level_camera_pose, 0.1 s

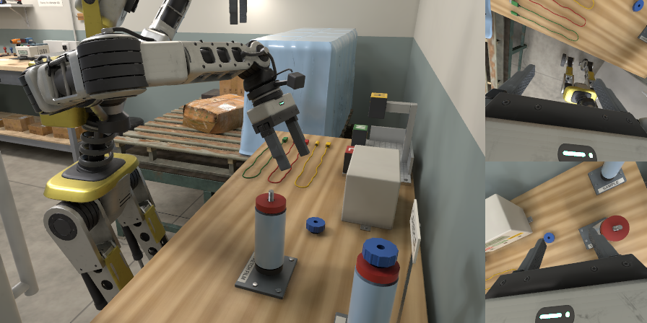R 102 277 681, 42 87 -28, -54 -1 -84, 80. L -11 30 1107, 0 100 0, -20 0 -98, 110. Base. Camera 494, 0 39 92, 100 0 0
R525569420542587472446499416080 L497508527500600500480500402110 B500500500

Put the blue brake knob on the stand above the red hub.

R533581428530594484453500412076
